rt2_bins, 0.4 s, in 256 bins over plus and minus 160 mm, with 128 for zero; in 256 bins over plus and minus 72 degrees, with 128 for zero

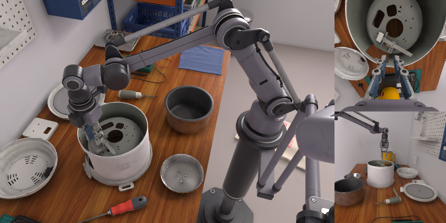R 505 232 209, 0 0 -100, -98 19 0, 20. Camera 162 634 868, 18 -64 -75, -96 -27 0

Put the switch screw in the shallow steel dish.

0 129 128 102 128 128 129 208
